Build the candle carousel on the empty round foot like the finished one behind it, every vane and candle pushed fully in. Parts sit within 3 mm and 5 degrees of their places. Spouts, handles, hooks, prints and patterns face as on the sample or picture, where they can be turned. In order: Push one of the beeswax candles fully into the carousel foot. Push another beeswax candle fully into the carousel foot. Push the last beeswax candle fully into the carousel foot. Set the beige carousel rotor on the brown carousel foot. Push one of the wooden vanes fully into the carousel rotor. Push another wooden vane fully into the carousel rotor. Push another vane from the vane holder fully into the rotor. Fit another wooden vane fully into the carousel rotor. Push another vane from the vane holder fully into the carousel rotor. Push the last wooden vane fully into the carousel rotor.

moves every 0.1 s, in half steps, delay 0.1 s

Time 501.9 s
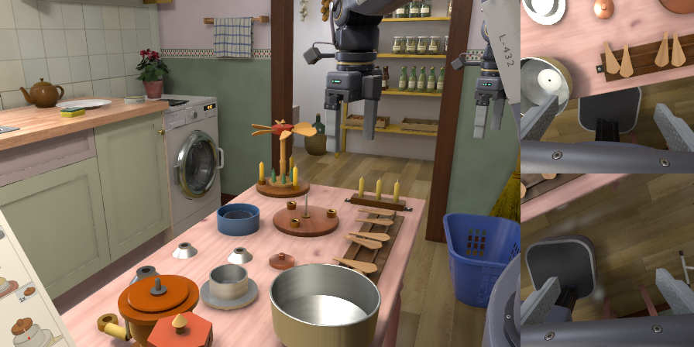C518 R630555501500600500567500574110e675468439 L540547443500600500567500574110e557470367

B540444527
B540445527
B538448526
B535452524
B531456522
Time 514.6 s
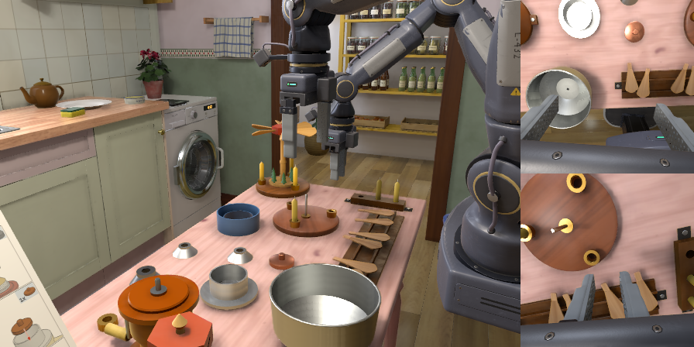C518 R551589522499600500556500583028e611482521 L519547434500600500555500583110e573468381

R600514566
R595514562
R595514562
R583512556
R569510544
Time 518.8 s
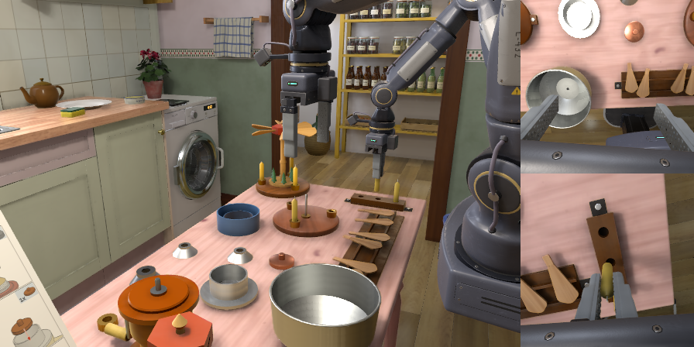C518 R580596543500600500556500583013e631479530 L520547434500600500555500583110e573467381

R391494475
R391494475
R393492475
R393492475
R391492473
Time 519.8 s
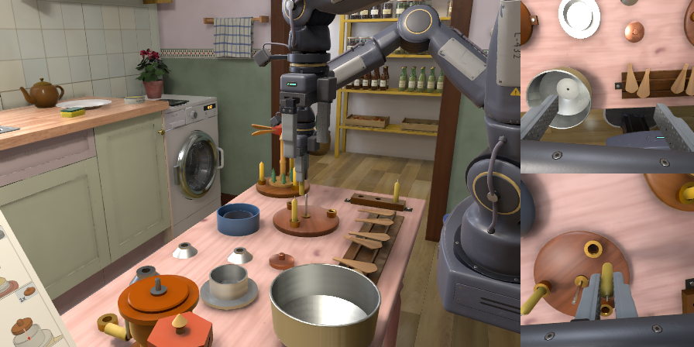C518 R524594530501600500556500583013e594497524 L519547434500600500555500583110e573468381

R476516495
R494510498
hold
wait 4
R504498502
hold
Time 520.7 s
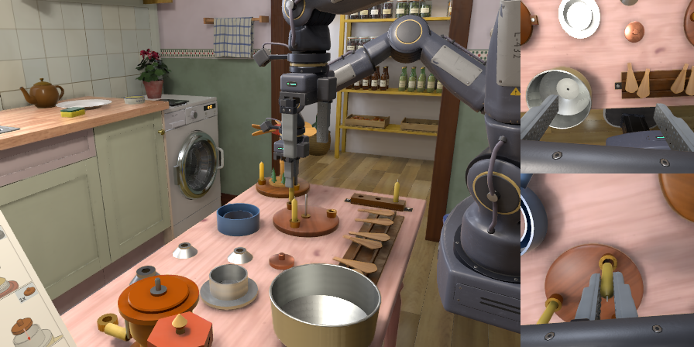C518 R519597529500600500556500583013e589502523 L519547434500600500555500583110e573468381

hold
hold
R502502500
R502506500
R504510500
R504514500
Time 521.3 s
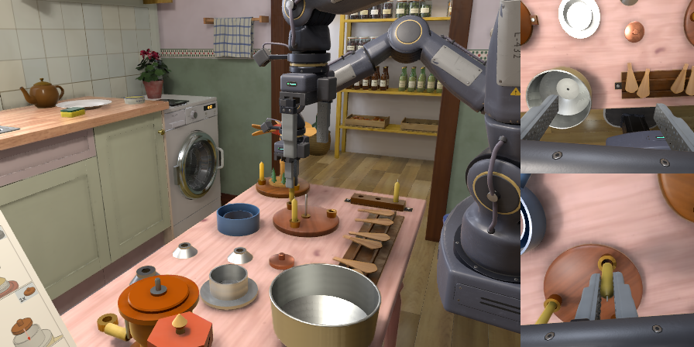C518 R519598529500600500556500583013e589503523 L519547434500600500555500583110e573468381

R502518500
R502522500
R502524500
R504530500
R504528500
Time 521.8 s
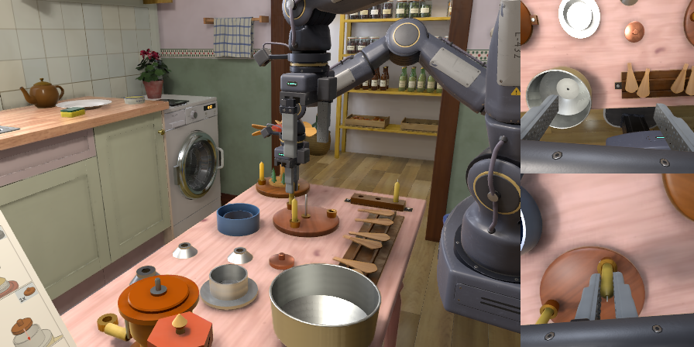C518 R519602529500600500556500583013e588504523 L519547434500600500555500583110e573467381

R504522500
R504520500
hold
R504510500
R504500500
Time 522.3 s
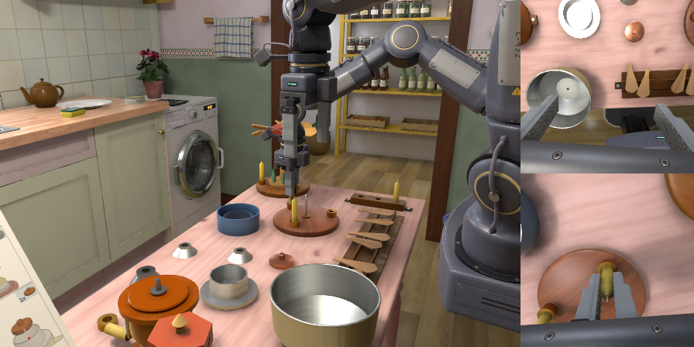C518 R519604530500600500556500583013e587506523 L519547434500600500555500583110e573467381

hold
R504498498
hold
hold
R502498500500498500515
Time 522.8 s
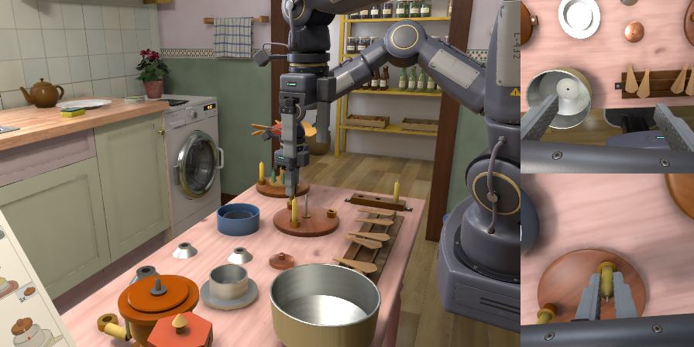C518 R520604529500600500556500583013e587505523 L519547434500600500555500583110e573468381

hold
R502498500500500500500
hold
hold
hold
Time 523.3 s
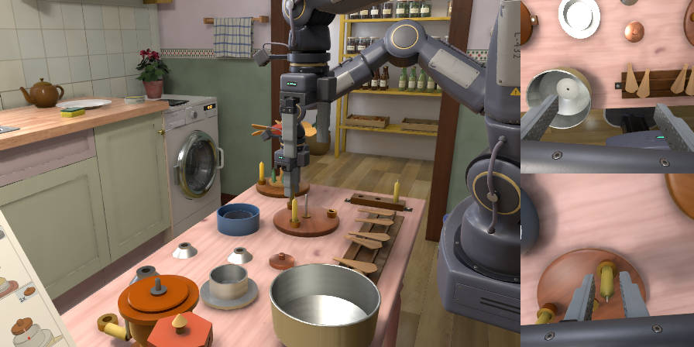C518 R520604529500600500555500583028e587505523 L519547434500600500555500583110e573468381

R502496500
R502486500
R502470500
R502446498
R508428500
R532428503
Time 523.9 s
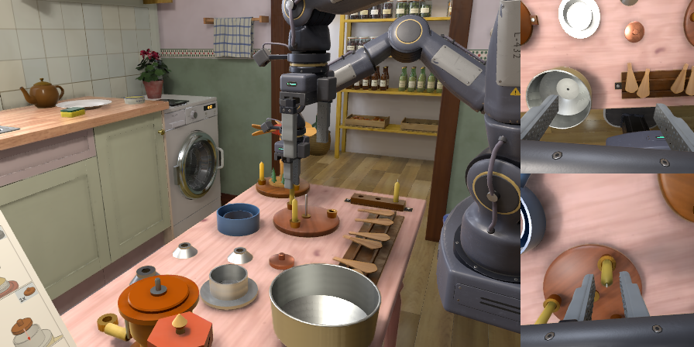C518 R520596529500600500555500583028e589502523 L519547434500600500555500583110e573468381

R562444507
R590472510
R606494513
R614508513
R616512513
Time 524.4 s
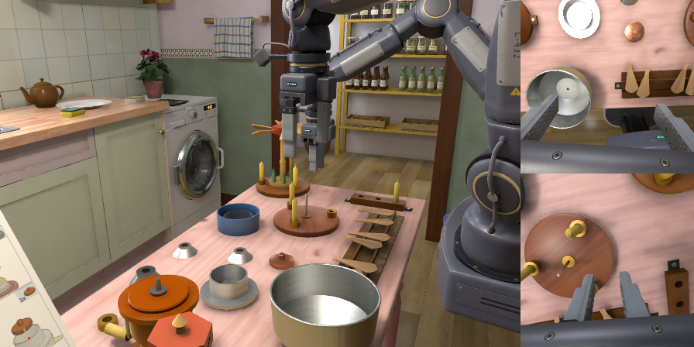C518 R540587532500600500555500583028e604488524 L519547434500600500555500583110e573468381

R614514513
R616514513
R614514513
R612514513
R614514513
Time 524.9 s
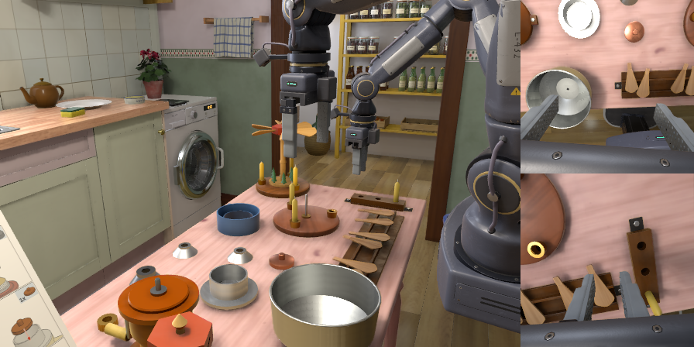C518 R569591536499600500555500583028e624479526 L519547434500600500555500583110e573468381

R612514511
R598512510
R576510508
R550506505
R526502503
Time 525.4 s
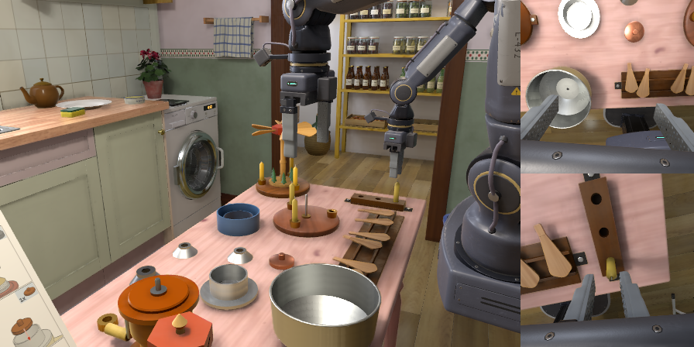C518 R594594539499600500555500583028e640474525 L519547434500600500555500583110e573468381

hold
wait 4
R500498498
hold
hold
hold
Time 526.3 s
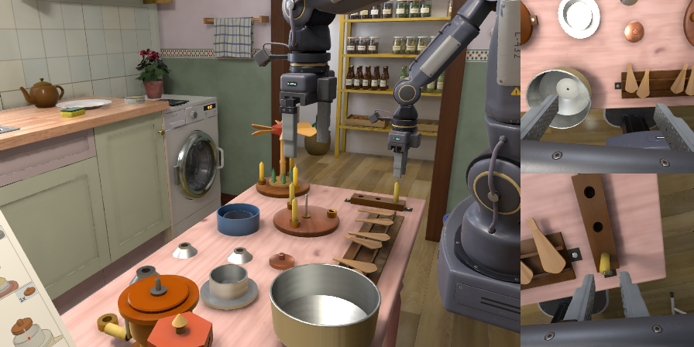C518 R596594539500600500555500583028e641474524 L519547434500600500555500583110e573468381

R500510498
R496522498
R496534498
R496542498
R498542498
R500534500e474518521
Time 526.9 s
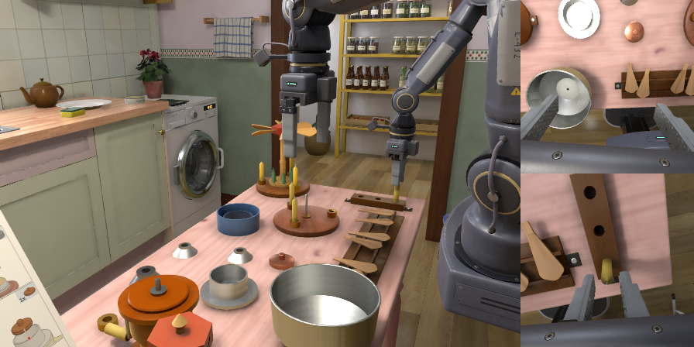C518 R595601539500600500555500583028e635476528 L519547434500600500555500583110e573468381

R502520500e486512514
R502510498e492506508
R502504498e496504502
hold
hold
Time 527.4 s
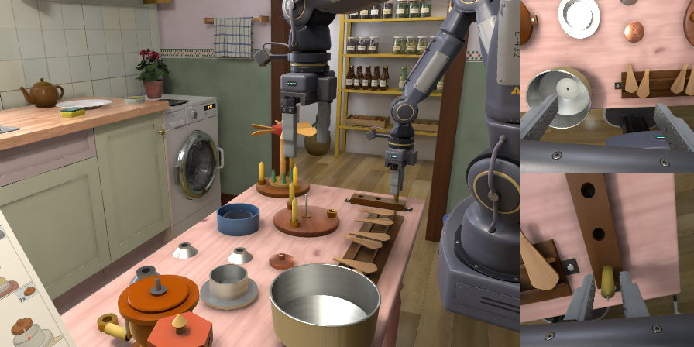C518 R595607539500600500555500583028e631479531 L519547434500600500555500583110e573468381

hold
R500498500500500500472
hold
hold
hold
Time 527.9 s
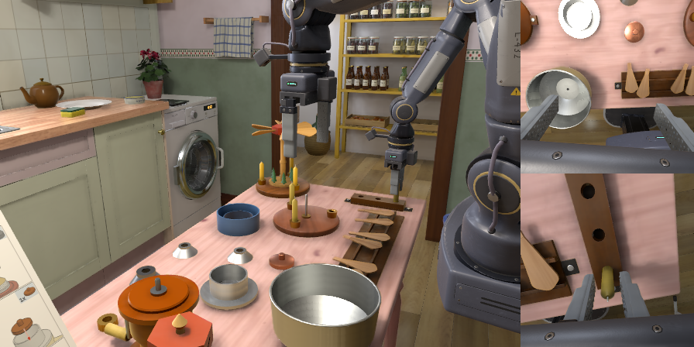C518 R594607539500600500555500583024e631479531 L519547434500600500555500583110e573468381

hold
hold
R502498498
R502488498
R502474498
R502452498
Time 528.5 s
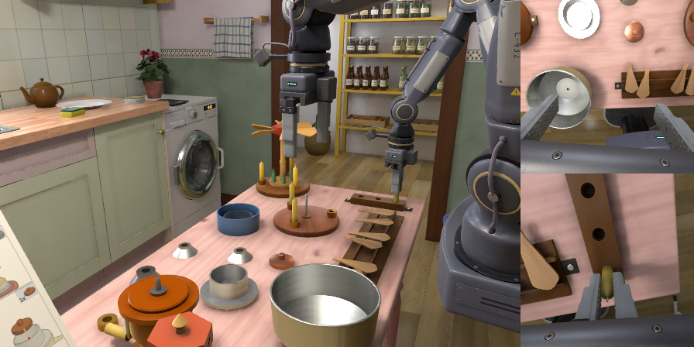C518 R594605539500600500555500583013e634478529 L519547434500600500555500583110e573468381

R496442496
R462456481
R425478464
R403490452
R399492450
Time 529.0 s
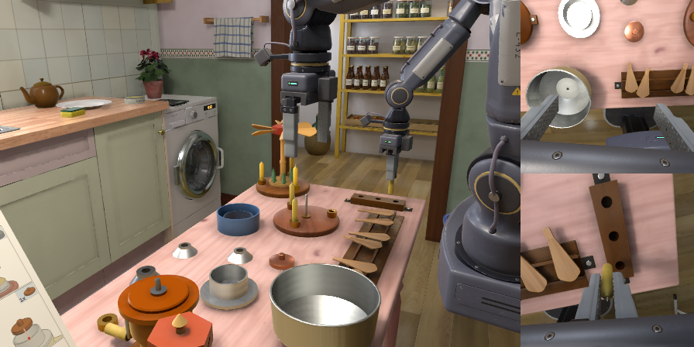C518 R587595535500600500555500583013e634476526 L519547434500600500555500583110e573468381

R399492448
R399492446
R397494448
R399498450
R413508458
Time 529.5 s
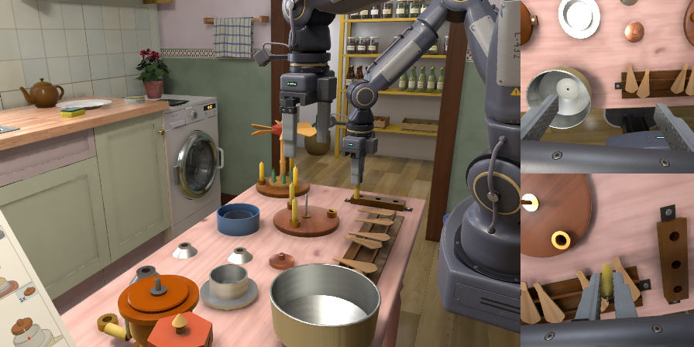C518 R560594522500600500555500583013e615480523 L519547434500600500555500583110e573468381

R437516467
R466518481
R488512494
R500506500
hold
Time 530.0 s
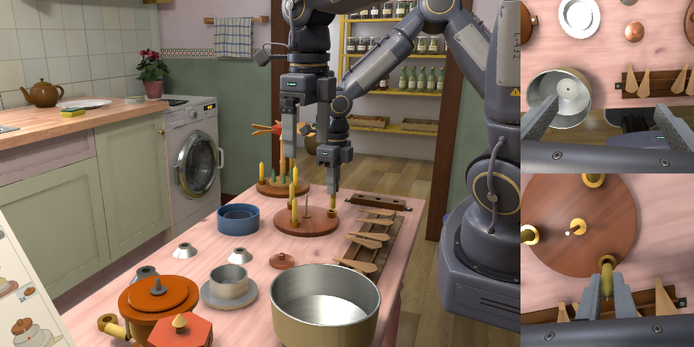C518 R545597514500600500555500583013e603486519 L519547434500600500555500583110e573468381

hold
hold
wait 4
R502504502
R502508502
R502512500
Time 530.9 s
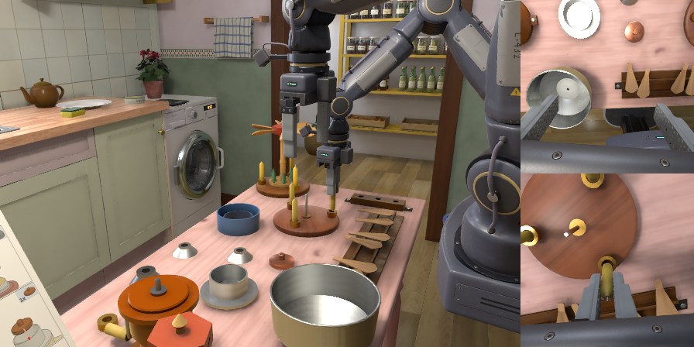C518 R545598515500600500555500583013e603486520 L519547434500600500555500583110e573468381

R502514500
R502518500
R502522500
R502526500
R502530500
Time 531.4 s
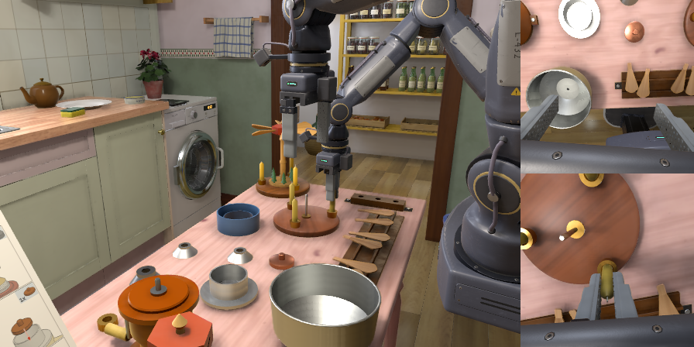C518 R545602515500600500555500583013e601488520 L519547434500600500555500583110e573468381

R502526500
R504526500
hold
R504524500
R504516500e494508506
R504506500e498504506
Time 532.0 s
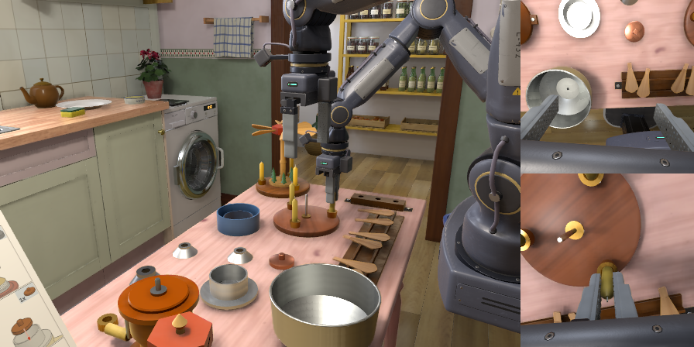C518 R545603515500600500555500583013e599489520 L519547434500600500555500583110e573468381

R504504500e498504502
Re498504500
hold
hold
R502512500
R502518500
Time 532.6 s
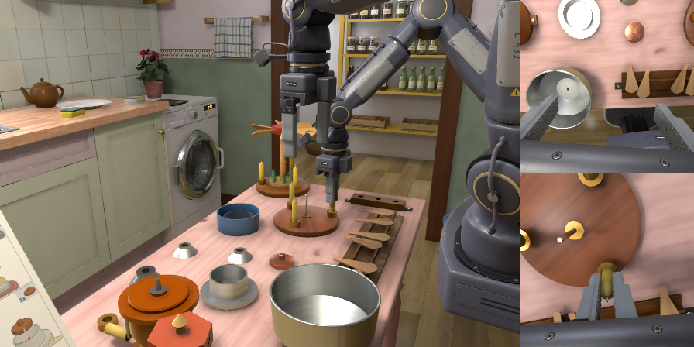C518 R545603515500600500555500583013e600489520 L519547434500600500555500583110e573468381

R502526500
R504532500
R504534500
R504532500
R504520500
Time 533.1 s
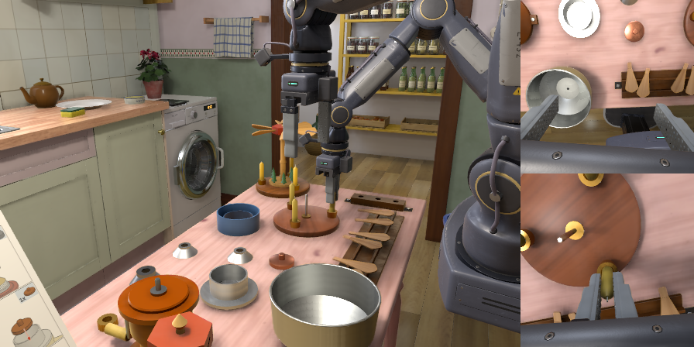C518 R545603515500600500555500583013e600489520 L520547434500600500555500583110e573468381

R504508500
R504504500
hold
hold
hold
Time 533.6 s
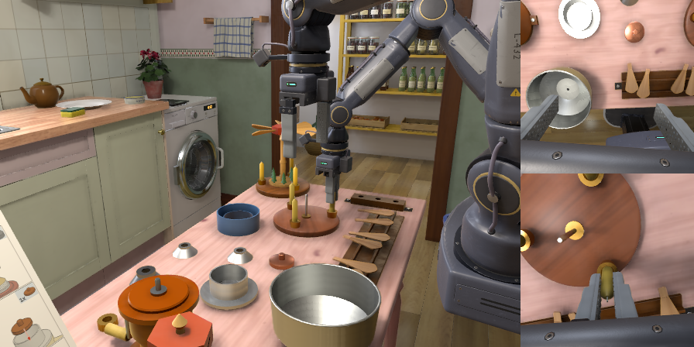C518 R545603515500600500555500583013e600489520 L519547434500600500555500583110e573468381

R504504500500500500540 L504500500500500500468
R504504500500500500540
R504504500500500500540 L502498500
R504504500500500500540
R502500500500500500540
R502498500500500500540
